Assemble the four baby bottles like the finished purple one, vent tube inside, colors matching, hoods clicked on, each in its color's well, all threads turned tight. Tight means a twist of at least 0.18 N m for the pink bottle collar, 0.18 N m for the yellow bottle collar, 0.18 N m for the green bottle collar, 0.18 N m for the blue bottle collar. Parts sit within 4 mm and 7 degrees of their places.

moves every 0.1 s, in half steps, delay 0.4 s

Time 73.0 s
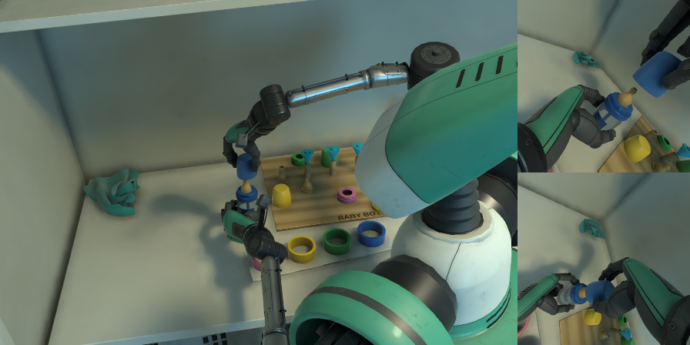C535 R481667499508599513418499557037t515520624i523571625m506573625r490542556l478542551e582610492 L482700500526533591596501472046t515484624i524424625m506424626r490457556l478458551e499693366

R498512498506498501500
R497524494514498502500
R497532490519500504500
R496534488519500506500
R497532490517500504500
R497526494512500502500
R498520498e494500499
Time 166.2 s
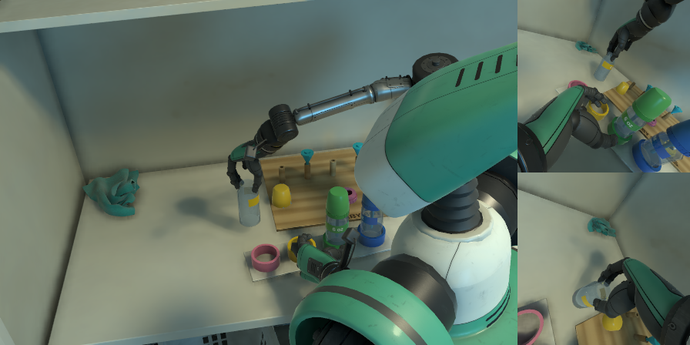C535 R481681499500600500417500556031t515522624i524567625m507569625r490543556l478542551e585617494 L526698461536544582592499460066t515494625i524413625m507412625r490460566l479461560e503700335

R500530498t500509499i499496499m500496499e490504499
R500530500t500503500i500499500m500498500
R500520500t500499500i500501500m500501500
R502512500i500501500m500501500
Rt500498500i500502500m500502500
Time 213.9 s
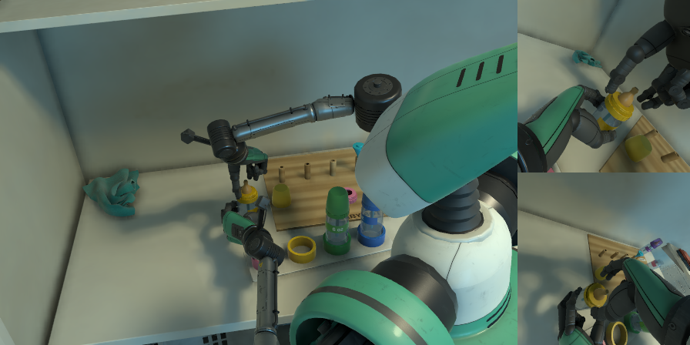C535 R480680500500600500544500590064t514507624i524586625m507586625r490540562l478540556e553621484 L482701500527533590596500471044t516485624i525428625m507425625r490457556l478458551e493691366

R573536531500462500500
R561544546500460498500l501500501
R543550563500462498500e577512518
R524552575498464498500
R510550577500466500500l500499501
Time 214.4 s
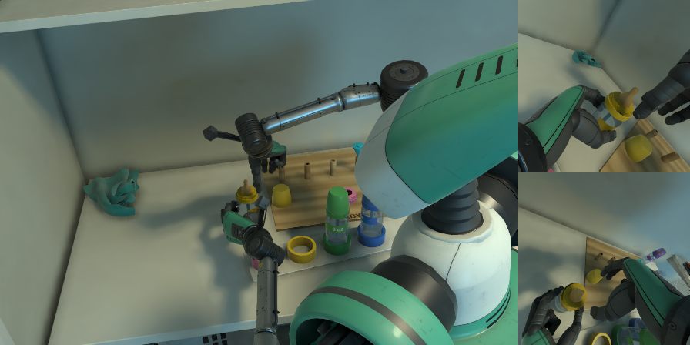C535 R493680503500600501527499596064t515507624i524586625m507587625r490540566l478540559e567618490 L482701500527533590596500471044t516485624i525428625m507425625r490457556l478458551e493691366

R500544563500476500500
R495534541500486500500
R495518521
hold
hold
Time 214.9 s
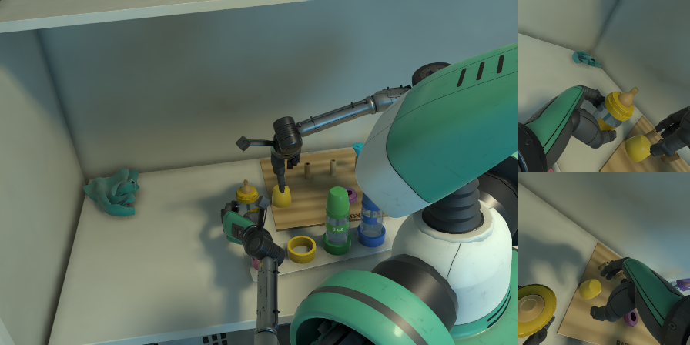C535 R502693520500600500493500600064t515507624i524586625m507587625r490540566l479539560e586622495 L482701500527533590596500471044t516485624i525428625m507425625r490457556l478458551e493691366

hold
hold
R500512502
R500522502500498500500
R500534502
R498542502t500503500i500497500m500497500
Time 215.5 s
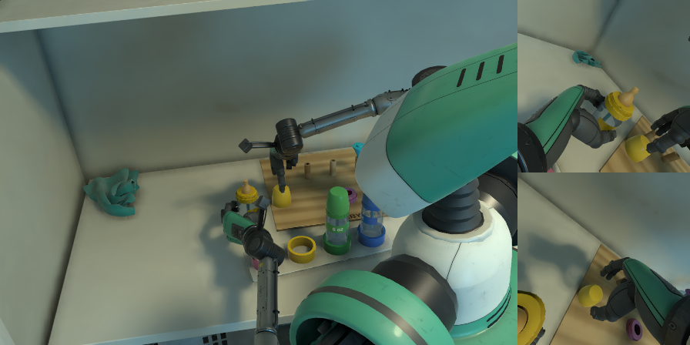C535 R501696524500600500490500599064t515507624i524586625m507587625r490540566l478539560e587624495 L481701500527533590596500471044t516485624i525428625m507425625r490457556l478458551e493691366

R498546500t500506500i500495500m500495500e488512500
R498538500
R498522500t500505500i500495500m500495500
R500508500t500504500i500495500m500495500
Rt500504500i500495500m500495500
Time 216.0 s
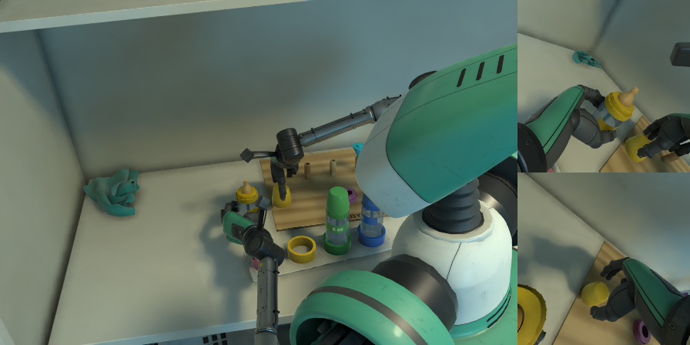C535 R501704524500600500489500599062t515508624i524585625m507585625r490540566l479539560e586627496 L481701500527533590596500471044t516485624i525428625m507425625r490457556l478458551e493691366

Rt500504500i500495500m500495500
Rt500504500i500495500m500495500
Rt500499500i500495500m500495500
Rt501500500i500499500m499500500
Rt501509499i499497499m500498499r500500499l500501499
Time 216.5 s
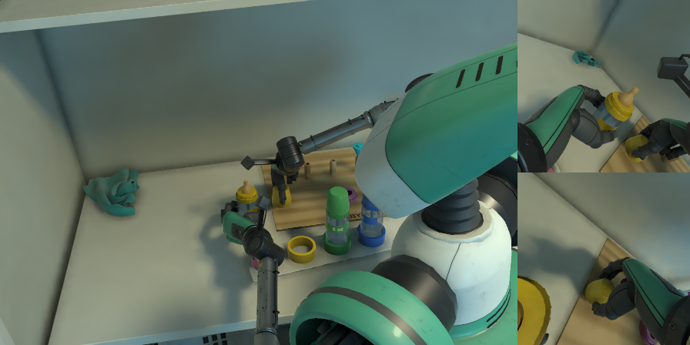C535 R501708524500600500489500599046t515516624i524577625m507578625r490540566l478539560e585628495 L481701500527533590596500471044t516485624i525428625m507425625r490457556l478458551e493691366

R498498502t501519497i499494499m500495498r500500497l501500497
R500478500t501523495i499491498m500490497l501500497
R499454496500498500500i499490498r500500497l501501497
R502430482500492500500t502521496i499488498m499488497r500500497l501500497
R503416465500484500500t502520496r500500497l501500498e532464500
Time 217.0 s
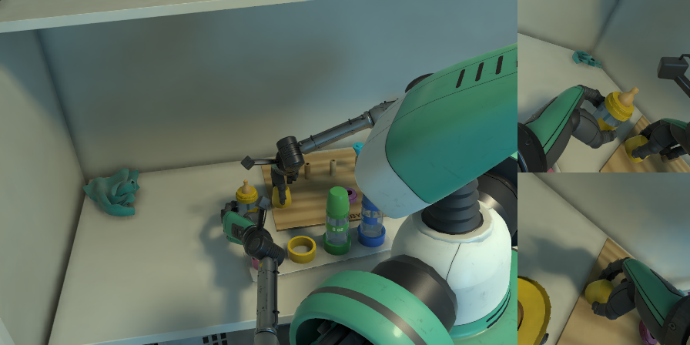C535 R501708524500600500489500599042t515517624i524574625m506575625r490540565l478539559e585628495 L481701500527533590596500471044t516485624i525428625m507425625r490457556l478458551e493691366

R504412451500476500500r500500497l500500498
R499416444500470500500r500500497l500500498
R490424443500466498500
R480432444498464498500r500501498l500501498
R471440451498462500500
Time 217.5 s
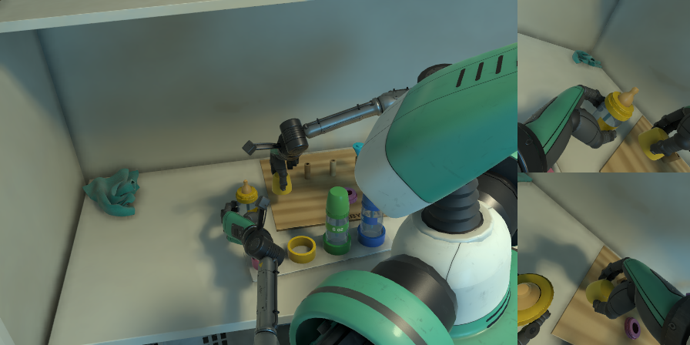C535 R502691519500600501481499598038t515520624i524572625m506573625r490540561l479539555e590623496 L481701500527533590596500471044t516485624i525428625m507425625r490457556l478458551e493691366

R462446459500462500500e494476497
R453454468500464500500r499501499l500501499 Le504504499
R444462475500464500500
R441476484498466498500e465490497
R440480492500470500500r500501499l500501499e463484495
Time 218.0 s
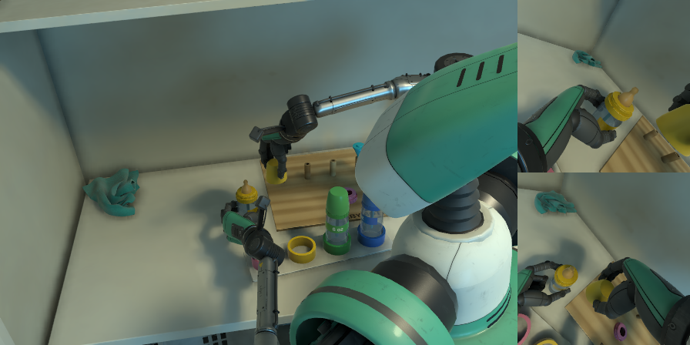C535 R498673504499600500450499587038t515520624i524572625m506573625r491541557l479540552e596617495 L481701500527533590596500471044t516485624i525428625m507425625r490457556l478458551e493691366

R455502496500480500500e469498498
R472514500500488502500e482506500
R486514502
R496506503500498500500
hold
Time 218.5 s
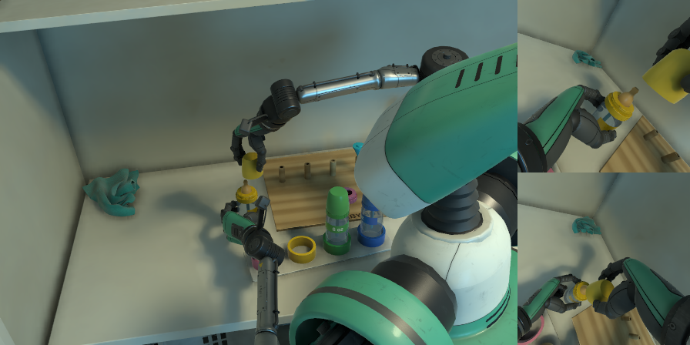C535 R483665499500600500426500567038t515520624i524572625m506573625r490542556l478542551e588613494 L481701500527533590596500471044t516485624i525428625m507425625r490457556l478458551e493691366

hold
hold
R497512496506500501500
R497524492514500502500
R497532490518500502500
R496534488518500502500
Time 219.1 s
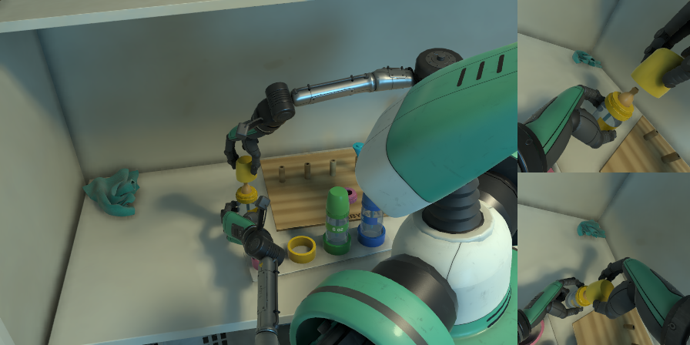C535 R481667499500600500424500565038t515520624i524572625m506573625r490542556l478542551e585614494 L481701500527533590596500472044t516485624i525428625m507425625r490457556l478458551e493691366

R497532490514500502500
R497524494510500503500
R498520498506500501500
R498516502
R499508508
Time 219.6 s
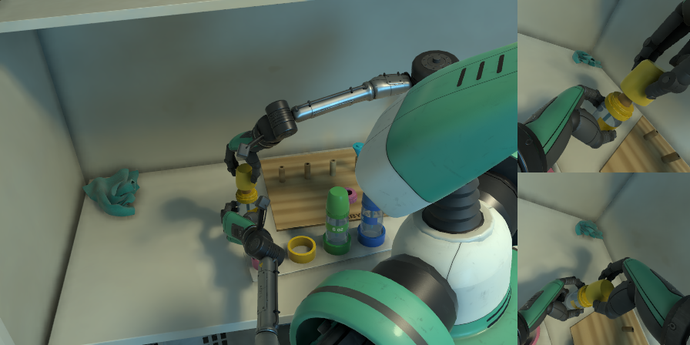C535 R480673497499599512424491564038t515519624i524572625m506573625r490542556l478542551e583615494 L481701500527533590596500472044t516485624i525428625m507425625r490457556l478458551e493691366

R499502510t501522495r500501500
R499500510496500501500
R497502508490500499500
R497502510486500498500
R500504512482500498500
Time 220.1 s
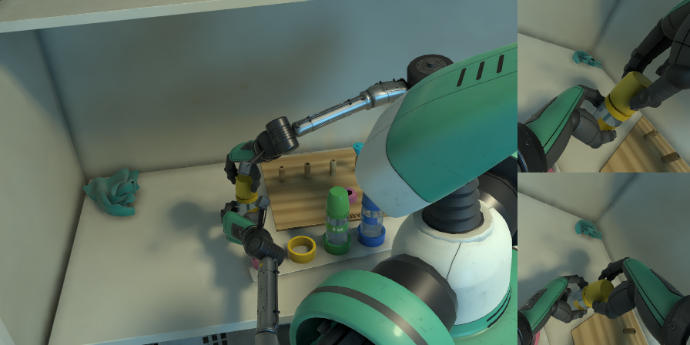C535 R480677497498598517424487563040t515518624i524572626m506574625r490542556l478542551e582617494 L481701500527533590596500471044t516485624i525428625m507425625r490457556l478458551e493691366

R500504512482500498500
R499504510484500498500
R498504502488500500500
R500504498
hold
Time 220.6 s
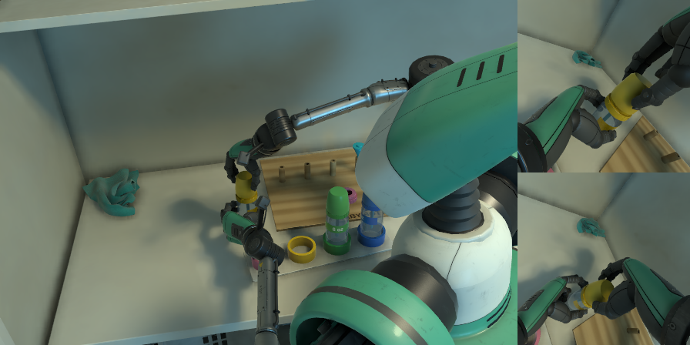C535 R480678499498600507424494564040t515518624i524572626m506574625r490543556l478542551e583618494 L481701500527533590596500472044t516485624i525428625m507425625r490457556l478458551e493691366

R500502498
Re498490498
hold
hold
R500508500t501528493i498487497m500487497
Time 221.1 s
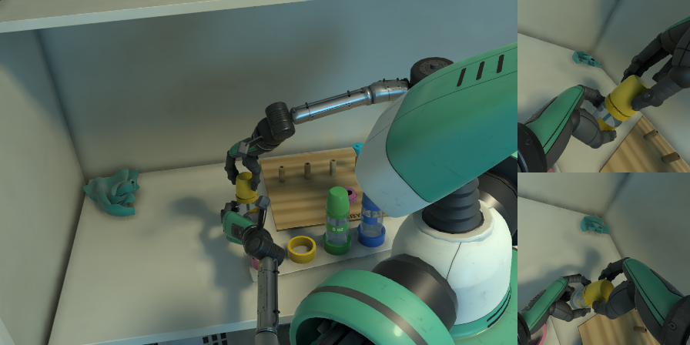C535 R480679499499600499424500565040t515518624i524572626m506574625r490543556l478542551e584619495 L481701500527533590596500472044t516485624i525428625m507425625r490457556l478458551e493691366

R498516500t503543484i497479494m500480493l500499501
R498522500t505549479i497475492m500476491
R500526502t506550478i497474491m499474490
R500534502m499474490l501500500
R500540502t508550478
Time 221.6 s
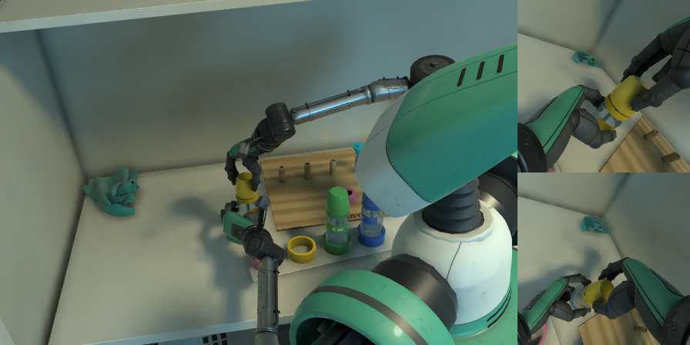C535 R480679499499600499424500565040t514518624i524572626m506574625r490543556l478542551e584618494 L481701500527533590596500472044t516485624i525428625m507425625r490457556l478458551e493691366

R503540504
hold
hold
R503526504
R502514502
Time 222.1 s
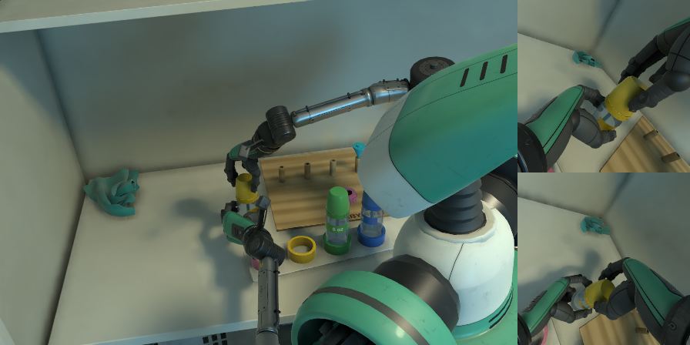C535 R479680498498600499424498565039t512518624i524571625m506574625r490543556l478541551e583619495 L481701500527533590596501472044t516485624i525427625m507425625r490457556l478458551e493691366

R500504502
R500496502
R500494502
hold
hold
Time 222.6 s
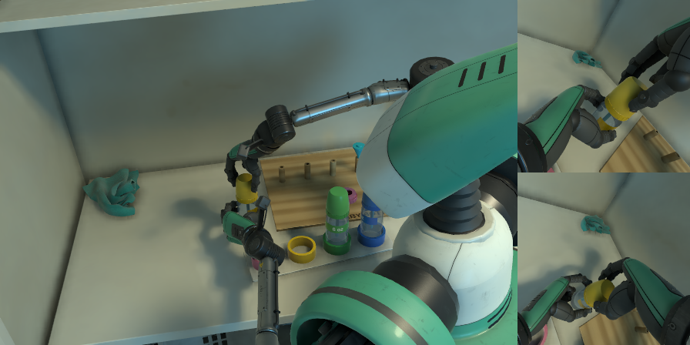C535 R480680498499600499424500565039t513519624i524571625m506574625r490543556l478541551e583619495 L481701500527533590596500472044t516485624i525428625m507425625r490457556l478458551e493691366

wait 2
Rt503528493i498487497m500486496
R500498500t499500500i500499500m500499500
Rt500499500i500501500m500501500
Rt500499500i500501500m500501500
Rt500499500i500502500m500502500
Rt500498500i500502500m500502500
Rt501493499i499508499m500508499r500498503l500499501
Rt502494500i499509500r500499503l500498505
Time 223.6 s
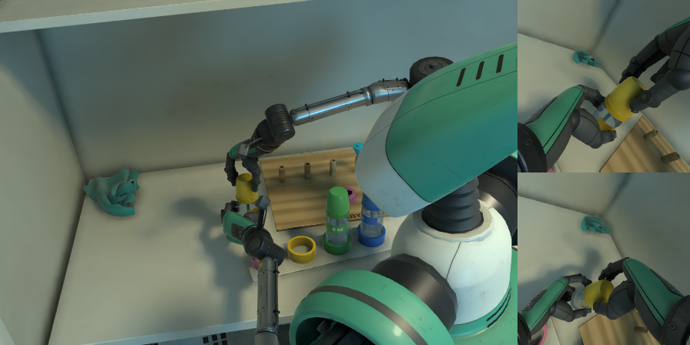C535 R480679499499600499424500565043t513516625i525573626m506575626r490543556l478541551e584618495 L481701500527533590596500471044t516485624i525428625m507425625r490457556l478458551e493691366

Rt502497500i499506500m500505500r500498506
R500502500m500499500r500500504
Rm500498500r500500504
R500502502t500501500m500499500r500500502l501500502
Rr500500502
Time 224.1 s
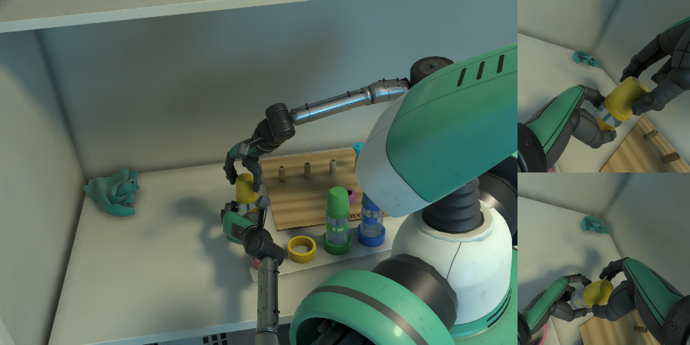C535 R480679499499600499424500565056t514511624i524580625m506583625r490542558l478540553e584618495 L481701500527533590596500472044t516485624i525428625m507425625r490457556l478458551e493691366

Rr500500502
R500488500l500500502 Lt502462489i496521494m499518494
R500466500r500499501 Lt501467492i496518495m499515496
R504456503r500499501 Lt501471494i497516496m499513497
R515466508 Lt500474495i498514497m499511497
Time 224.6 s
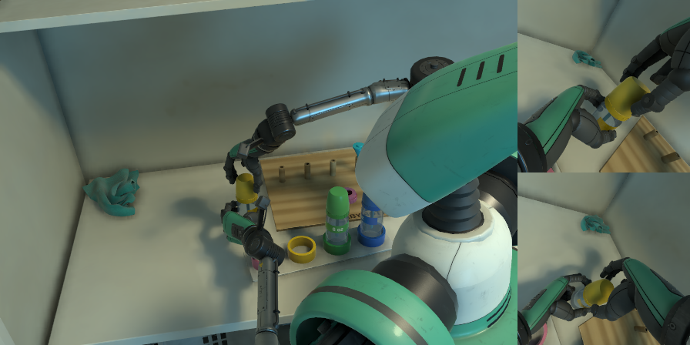C535 R480679499499600499424500565057t515511624i524582625m506582625r490541564l479539557e584618495 L481701500527533590596500472044t516485624i525428625m507425625r490457556l478458551e493691366

R539476517e541490503 Lt500476496i498513497m499510498
R566488530e569498503 Lt500477496i498512497
R588496541500502500500e591510500 Lt500478497m499509498
R601500545e600520495 Lt499479497i498511498
R605502545500502498500e603524488 L500502500m499508498
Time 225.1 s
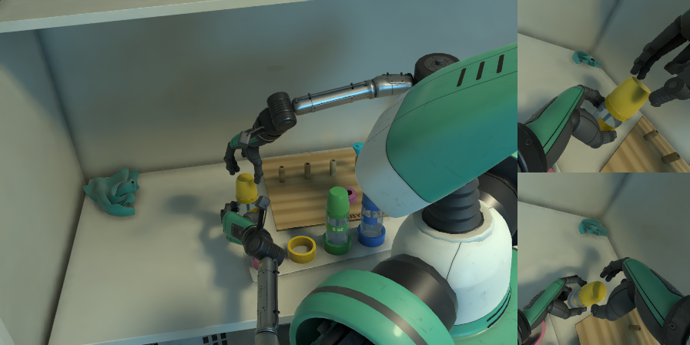C535 R481672499499600499424500565057t515511624i524582625m506583625r490540566l479539559e586616495 L481701500527533590596501471045t516486624i524428625m507425625r490457556l478458551e493691366

R605504545e600528481 L500484500t499480497i498510498
R603504545e597530473 L509468491
R605504545500502498500e593530468 L525458478504500499500
R605504543 L547460461506500499500t502480497
R605504543 L564460447508500497500
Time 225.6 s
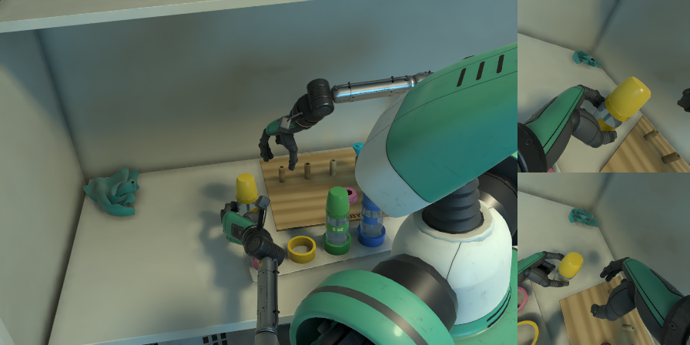C535 R505670509499600499425499566057t515511624i524582625m506583625r490540566l479539559e610619493 L481701500527534590596500472045t516486625i524427625m507425625r490457556l478458551e493691366

R605506545500502498500 L574462438508500497500t502481497e528526450
R605508545 L580466435508500499500e531524447
R605508545 L578472435508500499500e540524448
R605508545500502500500 L576478437510502497500e544522448
R605510545 L564488447508502497500e538516455
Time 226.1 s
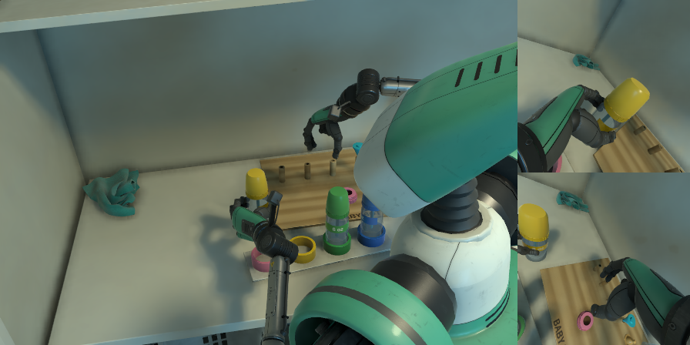C535 R532671521499600499425500566057t515511624i524582625m506583625r490540566l479539559e634628483 L490691493527531591596500472045t515486624i523427625m507425625r490457556l478458551e495694359

R605510545500502498500e535528457 L546500464506500499500e530510466
R605510543 L528506480504500499500
R603512543
R601514543502502498500
R598516541e511516478
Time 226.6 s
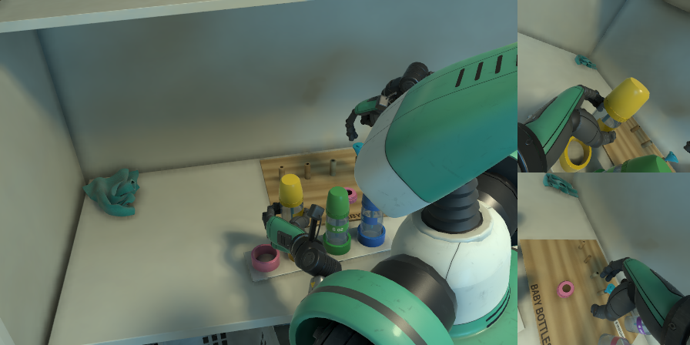C535 R561674533499600499426500568057t515511624i524582625m506583625r490540566l479539559e649635470 L510684476528524593596500472045t515487624i523427625m507425625r490457556l478458551e504700346

R583514535
R560516526500502500500
R534514514
R513506504
hold
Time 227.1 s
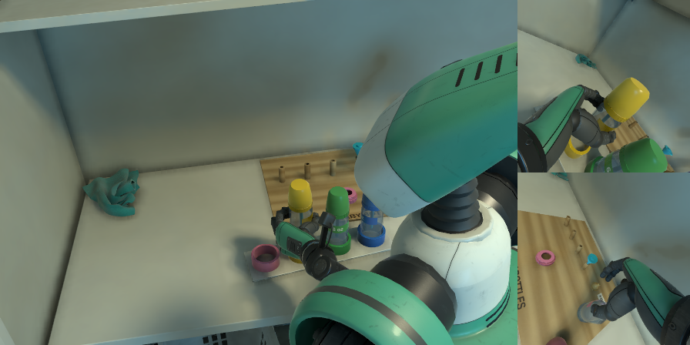C535 R588677545500600500427500569057t515511624i524582625m506583625r490540566l479539559e654640461 L513685474528522593596500472045t515487624i523427625m507425625r490457556l478458551e507701343

R500498500
hold
hold
hold
hold
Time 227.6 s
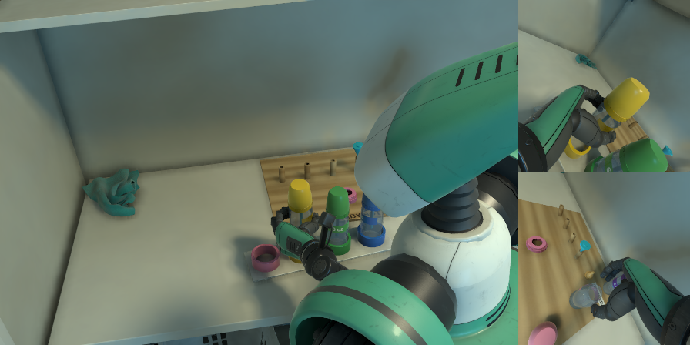C535 R597679548499600500428500569057t515511624i524582625m506583625r490540566l479539559e655641460 L513685474528522593596500472045t515487624i523427625m507425625r490457556l478458551e507701343

hold
R498498498
hold
R500498500
hold
Li500509498
R500500498 L500500498502500500500
R499508494 L496510497510500497500
R499518492 L493522495516500496500
R499524494 L497528494512500496500
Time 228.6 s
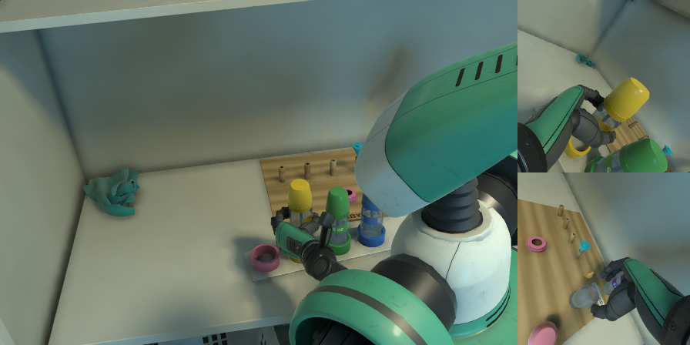C535 R597679549500600500428500569057t515511624i524582625m506583625r490540566l479539559e655641460 L513685474528522593596500472045t515487624i523427625m507425625r490457556l478458551e507701343

R500524498t500503500i500497500m500497500 L499526496
R500524500t500505500i500495500m500495500 L500520500502500500500
R498520502t500505500i500495500m500495500 L500516500
R498510500t500505500i500495500m500495500 L497510494
Rt500504500i500495500m500495500 L497504490e493500493
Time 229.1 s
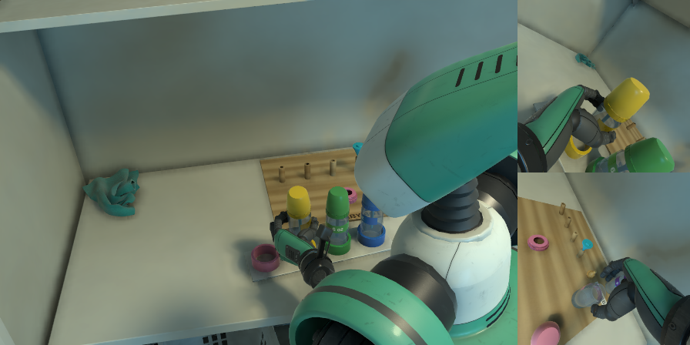C535 R596682547500600500428500569057t515511624i524582625m506583625r490540566l479539559e656641459 L513689473528514595596500471045t515487624i524428625m507425625r490457556l478458551e510701340

Rt500504500i500495500m500495500 L497502490e491500493
R500500500t500504500i500495500m500495500 L497502492498500500500
Rt500504500i500495500m500495500 L496502497
Rt500504500i500495500m500495500 L494502501496500503500
Rt500501500i500495500m500498500 L502502502
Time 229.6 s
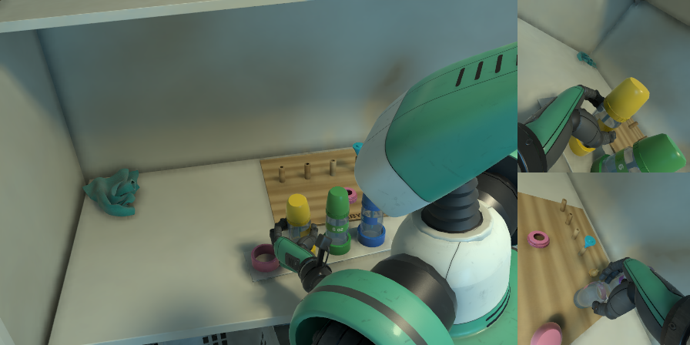C535 R596687548500600500428500569043t515517624i523575626m506575625r490540566l479539559e656641459 L512692472528514595596500471045t515487624i524428625m507425625r490457556l478458551e511702338

Rt500499500i500494500m500500499 L510502501494498501500
Rt500505499i500498499m500497499 L506504503490498501500
Rt501513498i499497499m500494499r500500498l500500498 L499502510486500504500
Rm500495499r500500497l501500497 L500504518481502507500
Rt501512498i499495499 L505508520479502507500
